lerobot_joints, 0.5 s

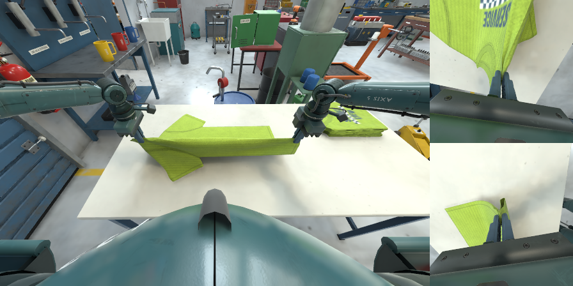R joints 106 53 -123 92 -82 67 -55, 501 -325 976, 5 0 -100, -100 0 -5, 5. L joints 102 51 -117 94 95 -69 -50, 502 292 978, 6 0 -100, -100 1 -6, 5. Torso joints 465. Base. Head 0 48. Camera 108 0 1391, 67 0 -74, 0 -100 0
{"right_j1.pos": 105.8, "right_j2.pos": 53.1, "right_j3.pos": -122.9, "right_j4.pos": 91.6, "right_j5.pos": -82.5, "right_j6.pos": 67.4, "right_j7.pos": -55.5, "right_grip.pos": 5, "left_j1.pos": 102.4, "left_j2.pos": 51.2, "left_j3.pos": -117.3, "left_j4.pos": 93.5, "left_j5.pos": 94.8, "left_j6.pos": -69.3, "left_j7.pos": -50.4, "left_grip.pos": 4, "t1.pos": 465.1, "forward.pos": 0.0, "left.pos": 0.0, "turn_left.pos": 0.0, "pan.pos": 0.0, "tilt.pos": 48.1}

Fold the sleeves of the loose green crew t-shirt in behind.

{"right_j1.pos": 114.8, "right_j2.pos": 56.1, "right_j3.pos": -118.9, "right_j4.pos": 94.5, "right_j5.pos": -79.6, "right_j6.pos": 77.6, "right_j7.pos": -55.7, "right_grip.pos": 2, "left_j1.pos": 110.9, "left_j2.pos": 54.1, "left_j3.pos": -113.0, "left_j4.pos": 96.3, "left_j5.pos": 98.7, "left_j6.pos": -79.3, "left_j7.pos": -50.9, "left_grip.pos": 2, "t1.pos": 464.8, "forward.pos": -0.1, "left.pos": 0.0, "turn_left.pos": 0.0, "pan.pos": -0.1, "tilt.pos": 48.1}
